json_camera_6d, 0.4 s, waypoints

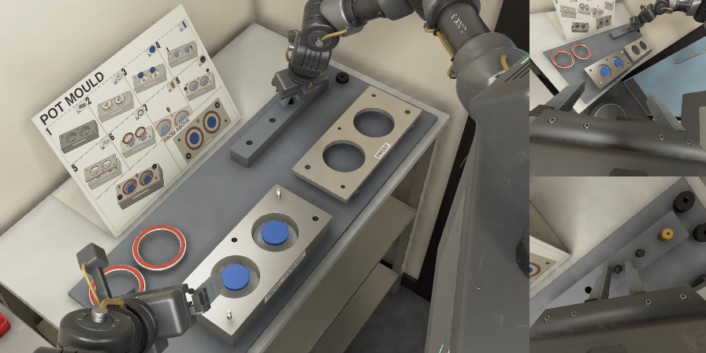R 61 -179 1585, -16 35 92, 88 -37 29, 27. L -117 144 873, 24 -14 96, 94 -21 -26, 110. Base. Camera 2001, -1 -63 -78
{"right": {"position": [0.061, -0.179, 1.585], "rotation": [-0.449, -0.859, 0.247, 0.879, -0.375, 0.295], "gripper": 0.027}, "left": {"position": [-0.117, 0.144, 0.873], "rotation": [-0.240, -0.967, -0.086, 0.941, -0.210, -0.264], "gripper": 0.110}, "base": [0.000, 0.000, 0.000]}

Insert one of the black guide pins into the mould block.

{"right": {"position": [0.061, -0.178, 1.584], "rotation": [-0.450, -0.857, 0.249, 0.879, -0.377, 0.290], "gripper": 0.000}, "left": {"position": [-0.117, 0.145, 0.874], "rotation": [-0.240, -0.967, -0.086, 0.941, -0.210, -0.264], "gripper": 0.110}, "base": [0.000, 0.000, 0.001]}
